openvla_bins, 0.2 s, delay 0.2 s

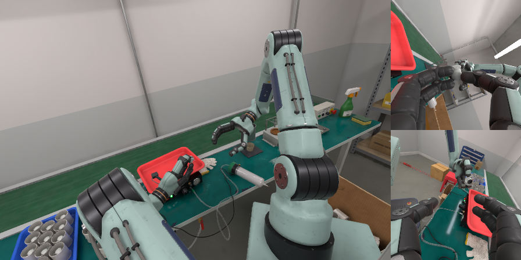R 132 73 856, -69 69 -23, -68 -51 52, 80, tips 0 -52 177, 15 50 178, -15 51 178. L -26 137 810, 55 -58 60, 4 -70 -71, 12, tips 0 21 159, 15 -14 160, -15 -13 160. Camera 764, -12 -86 -50

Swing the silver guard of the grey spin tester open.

166 120 137 131 168 131 134 128 128 128 128 128 128 128 128 128 130 129 124 111 114 160 0 128 127 128 128 128 128 128 128 127
